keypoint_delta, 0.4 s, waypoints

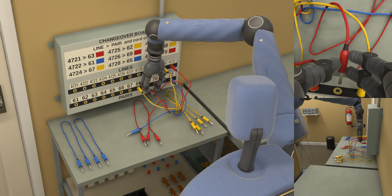R 64 1170 1633, -1 100 3, -84 0 -54, 8, tips 0 -15 176, 15 17 178, -15 14 178. Base. Camera 1312, 2 60 80, 100 -3 0

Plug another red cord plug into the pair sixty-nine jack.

R498500505493500496506500505t500511495i500492497m500491496 B500500500
